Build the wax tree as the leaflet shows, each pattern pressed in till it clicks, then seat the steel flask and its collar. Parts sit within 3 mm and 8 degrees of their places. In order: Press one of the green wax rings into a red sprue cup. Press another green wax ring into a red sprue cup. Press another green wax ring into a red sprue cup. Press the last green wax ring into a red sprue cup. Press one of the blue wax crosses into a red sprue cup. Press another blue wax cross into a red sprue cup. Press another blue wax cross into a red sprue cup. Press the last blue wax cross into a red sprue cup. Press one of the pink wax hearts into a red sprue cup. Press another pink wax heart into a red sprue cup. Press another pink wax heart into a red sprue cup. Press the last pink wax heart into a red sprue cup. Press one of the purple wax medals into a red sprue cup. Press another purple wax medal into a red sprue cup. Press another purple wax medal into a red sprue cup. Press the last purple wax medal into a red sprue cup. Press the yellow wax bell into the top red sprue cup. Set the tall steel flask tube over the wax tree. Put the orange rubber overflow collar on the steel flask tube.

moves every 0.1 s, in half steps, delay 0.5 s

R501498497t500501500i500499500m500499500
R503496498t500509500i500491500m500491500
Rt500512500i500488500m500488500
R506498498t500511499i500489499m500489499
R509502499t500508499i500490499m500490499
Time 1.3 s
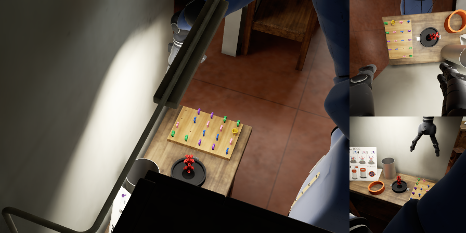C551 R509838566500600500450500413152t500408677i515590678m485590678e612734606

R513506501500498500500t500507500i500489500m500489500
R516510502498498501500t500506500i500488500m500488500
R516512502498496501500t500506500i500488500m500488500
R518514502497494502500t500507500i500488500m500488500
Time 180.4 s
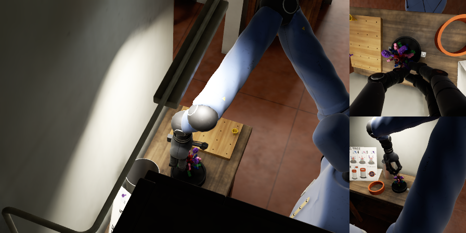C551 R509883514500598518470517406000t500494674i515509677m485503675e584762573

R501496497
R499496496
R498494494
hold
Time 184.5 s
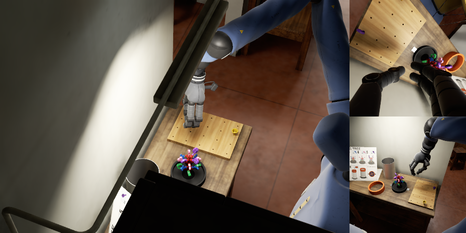C551 R518878556488595472526476406011t500482676i515516678m485516678e630782626

R519534562494490509500e531566530
R514530543498496504500e519552521
R507524522e506532513
R503518508
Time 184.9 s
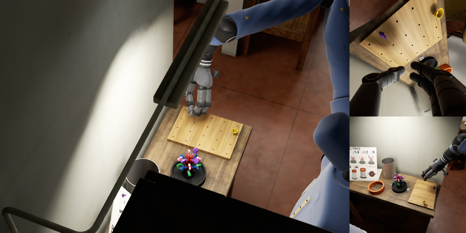C551 R523887575483586451553466422011t500482676i515516678m485516678e649802641

R502510499
hold
hold
hold
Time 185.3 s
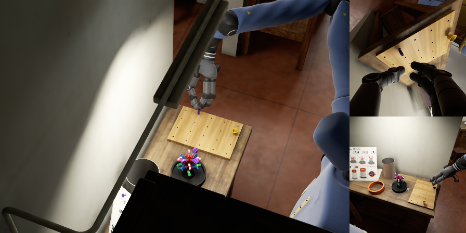C551 R527895589481580443563465430011t500482676i515516678m485516678e657816648

hold
R501506497502500499500t500499500i500501500m500501500
R502516499502498499500
R502522499
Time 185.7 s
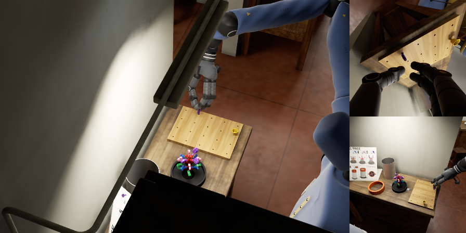C551 R528898590481580444563466430011t500482676i515516678m485516678e658818649

R502524499m500501500
R501522497
R501518497
R501510497502500499500
hold
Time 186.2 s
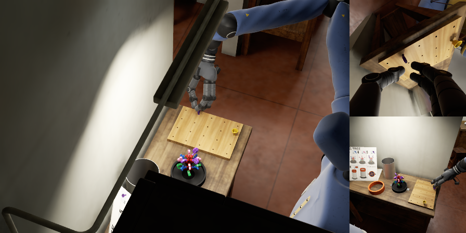C551 R528900591482581444563466431013t500482676i515517678m485516678e657818649

hold
hold
hold
hold
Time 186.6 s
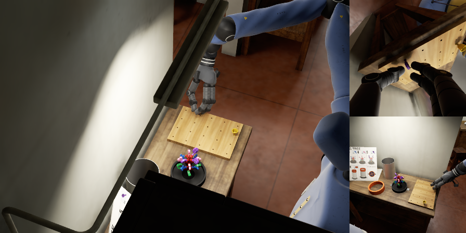C551 R528905591483581444563465431013t500481676i515517678m485517678e656820650

hold
R502498499
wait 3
Rt500504500i500495500m500495500
hold
Rt500504500
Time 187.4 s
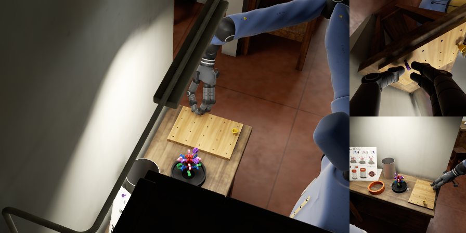C551 R528905591483581444563466430013t500481676i515517678m485517678e656820650

Rt500504500i500495500m500495500
Rt500504500i500495500m500495500
Rt500504500i500495500m500495500
R501488497t500504500i500496500m500496500
R501476497t500509496i500493497m500494497
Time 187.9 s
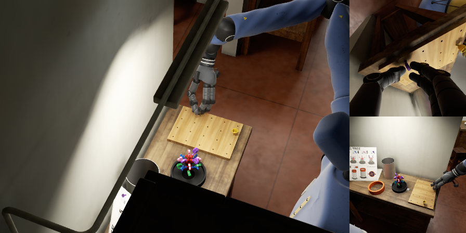C551 R528905591483581444563465430006t500485676i515513678m485513678e656820650

R501458497t500518490i500485492m500487493
R501440497t500525485i500478488m500482490e506476491
R499422496502510492500t500522487e503464486
R501410494502524477500t500522487i500478489m500485492e490452481
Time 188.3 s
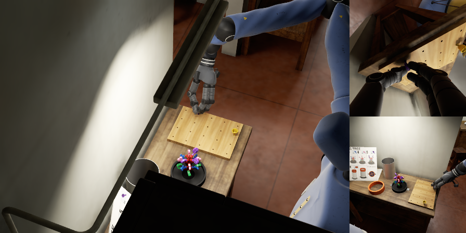C551 R528905591483581444563465430000t500489677i515509678m485508678e656820650

R504414492501538466500t500522488e480448477
R507422488504548459500
R514436481506554455500
R521444474508556454500
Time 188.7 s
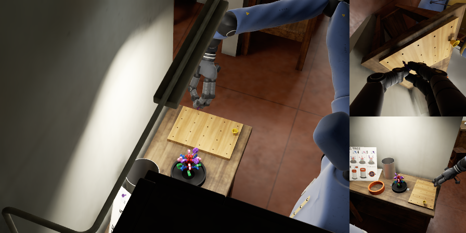C551 R528896591483581444562465430000t500493674i515508678m485502675e657817649

R528454467509558456500e478454474
R533462459510558457500e480456473
R529470450513560458500e478444467
R517478443514560460500e470436458
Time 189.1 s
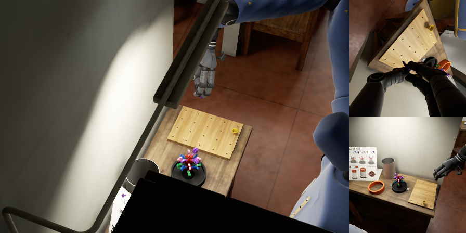C551 R529879590488586451528455415000t500493674i515508678m485502675e654807644

R506484436516562463500e456438455
R493490435516560466500e449436448
R484492436517562467500e438440445
R481496438518562469500e430452448
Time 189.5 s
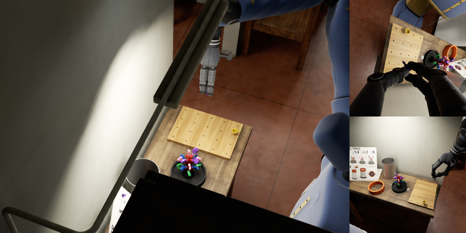C551 R536870583496592460477460411000t500493674i515508678m485502675e650797639

R479496439519562471500e433448439
R478496438521564474500e431450435
R477496436524564475500e431450428
R478498438525564476500e431452421
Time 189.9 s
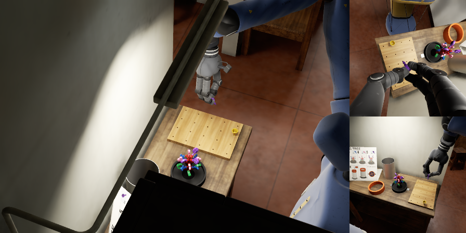C551 R536868571505595471431482430000t500493674i515508678m485502675e642783629

R476498434526562481500t500521489i500477488e427464426
R474498428527560482500e420476430
R464502423522548486500e424470418
R451508422513532491500e427480421
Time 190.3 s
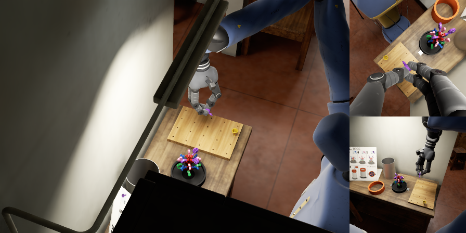C551 R532867558514597481406508468000t500493674i515508678m485502675e627771615

R441514436506516498500e428500445
R434524462
R436530480498500501500
R448534486500500500500
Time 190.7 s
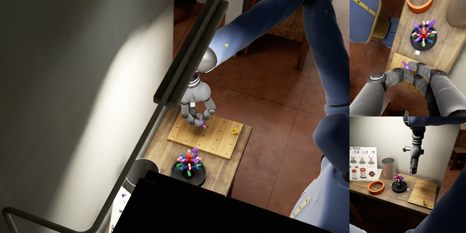C551 R526868545523597492404524515000t500493675i515508677m485502675e611763598

R470532487
R493526486
R507518486
R509512489
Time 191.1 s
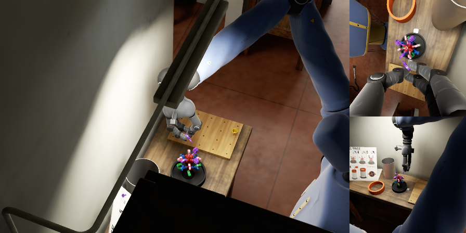C551 R513872534525597494407526526000t500493675i515508678m485502675e596761585

R506506491
R504504492
R506502494
R504500495
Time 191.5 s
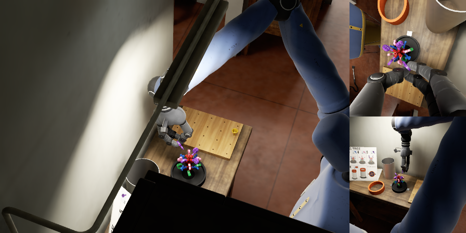C551 R508879531525597494407526526000t500493675i515508678m485502675e587765583

R502498496
hold
hold
hold
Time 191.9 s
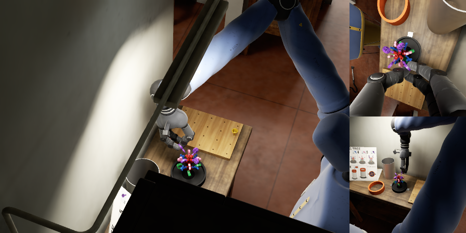C551 R509880530525597494407526526000t500493675i515508678m485502675e587767584

hold
Ri500476487
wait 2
R502500496499506506500
R504500495498510511500e524514544
R507502496497508509500
R507502493
R507506488
R507508488
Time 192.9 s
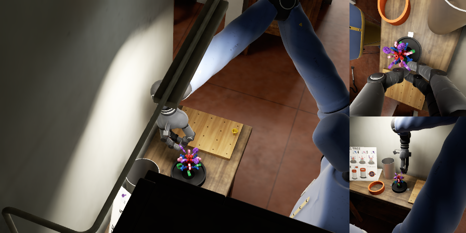C551 R509881530525597494407526526000t500493675i515508677m485502675e587767585

hold
hold
hold
R502498496
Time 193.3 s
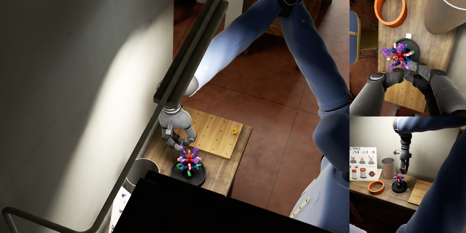C551 R510881529519598491407521531000t500493675i515508677m485502675e590769591

hold
hold
R506502494
R508506490
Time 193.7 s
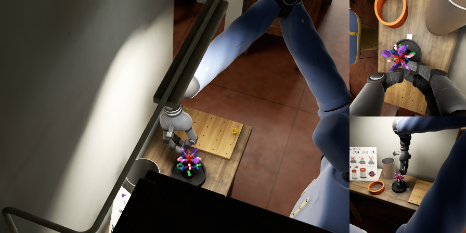C551 R511883528519598491407521531000t500493675i515508677m485502675e590770592

R509508489
R511510488t500519489i500475486
R509510489
Rt500521488i500478490
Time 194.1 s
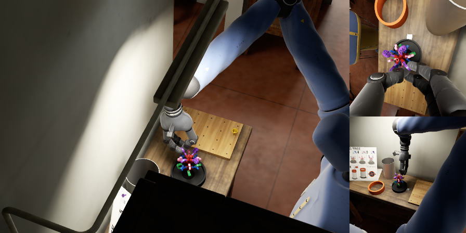C551 R511883528519598491407521531000t500493675i515508677m485502675e590770592

R504502492
R501498497
R499498498
R497496499
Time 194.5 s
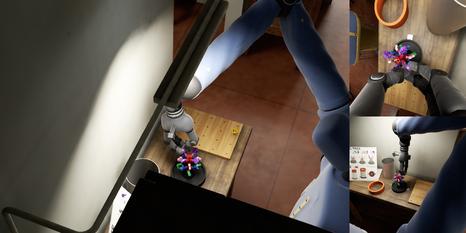C551 R512884527519598491407521531000t500495674i515509677m485502675e590770593

hold
hold
Rt500517491i500483493m500488495
Rt500506497i500494498m500496498
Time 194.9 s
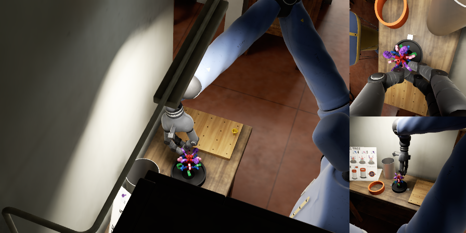C551 R512883527519598491407521531000t500495674i515509678m485503675e590771593

Rt500499500i500501500m500501500
Rt500498500i500502500m500502500
Rt500497500i500503500m500503500
Rt500496500i500505500m500504500
Rt500492500i500506499m500509501
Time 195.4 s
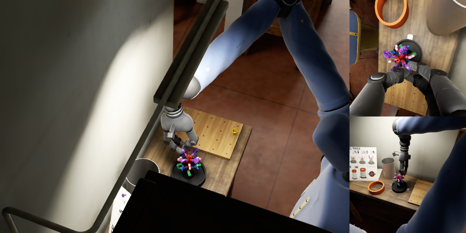C551 R512883528519598491407521531000t500494675i515509678m485503675e590771593

Rt500491501i500506499m500509502
Rt500494502i500503500m500508502
hold
R499496498
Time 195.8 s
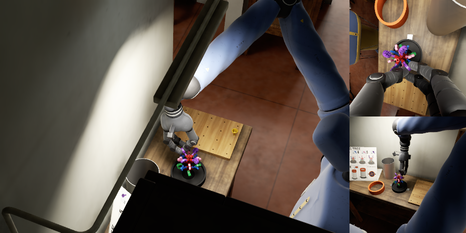C551 R512883528519598491407521531000t500491675i515511678m485505675e590770593

R494488502i500499500e502492492
R488478508
R488470515
R494470523
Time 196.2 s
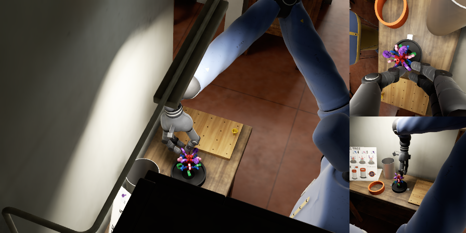C551 R512883528519598491407521531011t500482676i515517678m485514677e590770593

R513478530501496502500
R535494535501492504500
R557508539500482507500e559496542
R574518543499472510500e572496548
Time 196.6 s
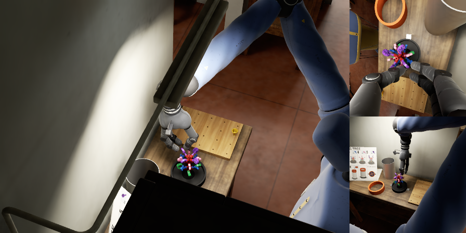C551 R510880529519598491407521531011t500482677i515516678m485515677e590769591

R586522544500464512500e584500555
R590526546500460512500e589508559
R591526548500458512500e595510557
R593528547500458512500e598514555
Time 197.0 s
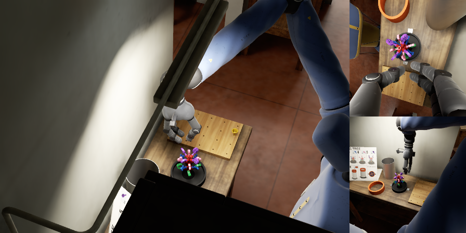C551 R514878536517598491406519527011t500482677i515516678m485515678e596767594

R593526547503458512500e600516554
R593528547505458511500e598528555
R584526543504466509500e581554569
R577526540504472507500e573560567
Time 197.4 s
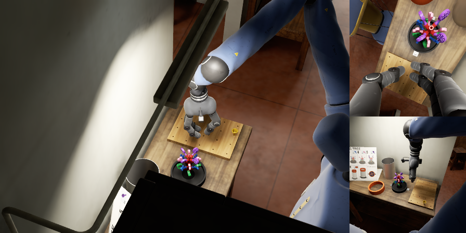C551 R532883547510599495401510500011t500482677i515516678m485515678e614767605

R560524532504484502500e557542546
R546522522502492499500e542530527
R525520510
R511518502502500499500
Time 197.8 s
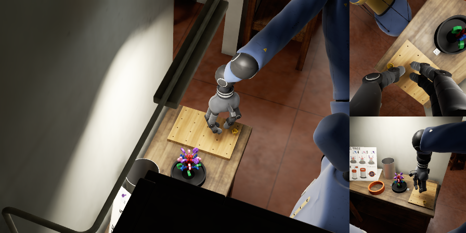C551 R551890557502600499405501470011t500482677i515516678m485515678e636770617

hold
R502502499
hold
hold
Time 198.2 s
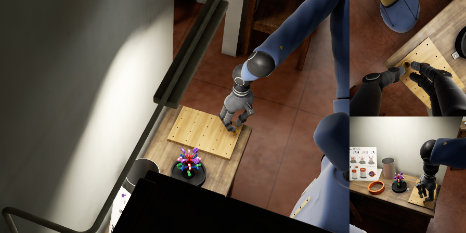C551 R563895564499600500408499460011t500482677i515516678m485515678e649780627

hold
R501504497t500492500i500509501m500509501
R502508496t500491500i500510501m500510501
R503512498i500508500
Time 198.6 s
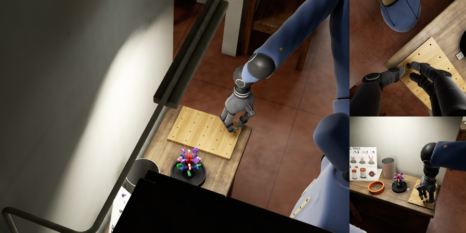C551 R564897565500600500408500460011t500482677i515516678m485515678e649781628

R503512498
R501512497
R501510497
R501510497
R501512497
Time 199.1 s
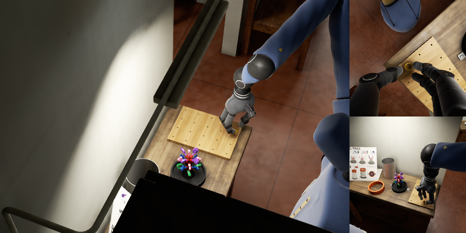C551 R564899565500600500408500460026t500475677i515524679m485523678e648782628

R501514497
R501512497
Re502502503
hold
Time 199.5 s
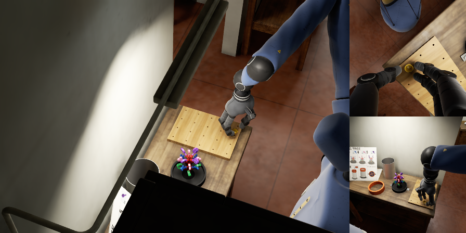C551 R564902565500600500408500460030t500473677i515525678m485525679e647783629

hold
hold
Rt500505500i500496500m500495500
Rt500506500i500495500m500494500
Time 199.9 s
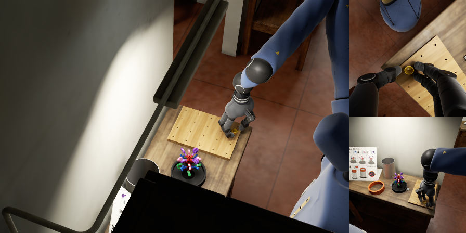C551 R564905565500600500408500460030t500473677i515525678m485525679e645785630

Ri500495500m500494500
Rt500506500i500495500m500494500
Rt500506500i500495500m500494500
Rt500506500i500495500m500494500
Rt500505498i500496499m500495498
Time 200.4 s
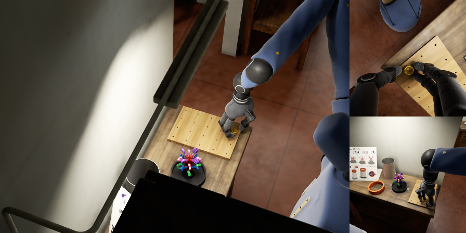C551 R564905565500600500408500460028t500474677i515525678m485525679e645784630

Rt500515493i500488495m500488494
Rt500525487i500481491m500480490
Rt500528485i500478490m500479490
R501496497m500479491
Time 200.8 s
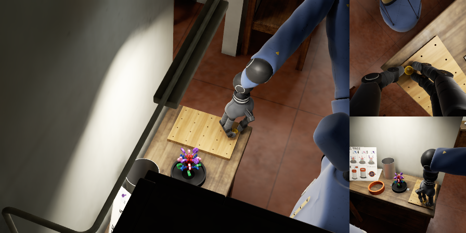C551 R564905565500600500408500460015t500481677i515519679m485517679e646784630

R501484497
R499466496
R494446492
R486434483e513472480
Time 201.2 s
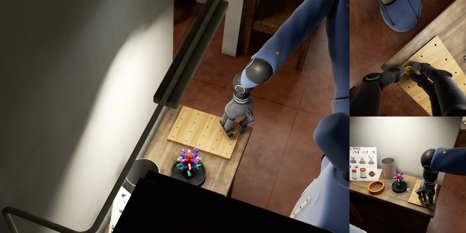C551 R564905565500600500408500460010t500483676i515517678m485515677e645784630

R468430466500498500500e490460466
R450434449500496500500e462454458
R433436434500494500500e440452449
R424438425500492500500e428454442
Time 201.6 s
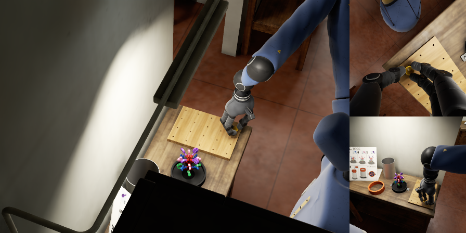C551 R564900565500600500408500460010t500484676i515517677m485515677e647783629

R422440422500492500500e427458440
R422438422500492500500e429462436
R421440420498492501500e431466435
R420446419498492501500e431470435
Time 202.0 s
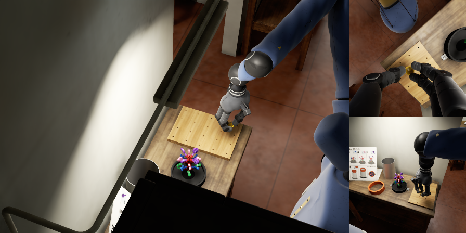C551 R556886557500600500409500458010t500484676i515517677m485515677e644774622

R422460422498494501500e428476438
R428478428498494501500e429486444
R440494439
R455508453
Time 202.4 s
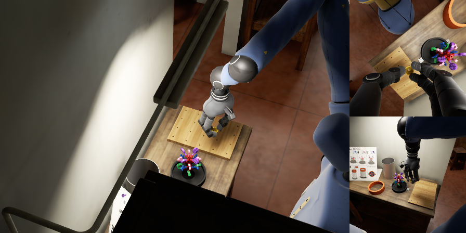C551 R539874541500600501412501453010t500484676i515517677m485515677e628764608

R474520474
R490526488
R499522496
R502514496
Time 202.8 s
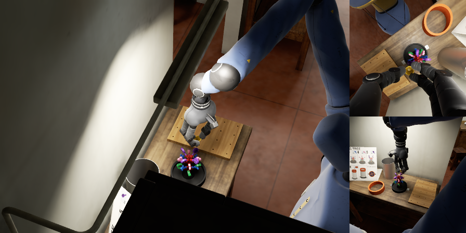C551 R523867525501600500414501449010t500484676i515517677m485515677e613758593

R501508497
R501506497
hold
R502500496
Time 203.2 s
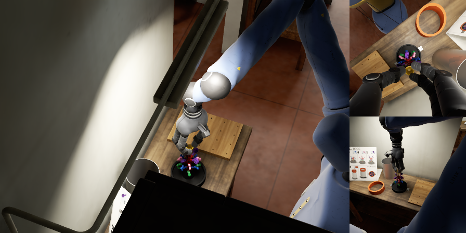C551 R518871520501600500414500449010t500484676i515517677m485515677e604759589

R502500496
hold
hold
hold
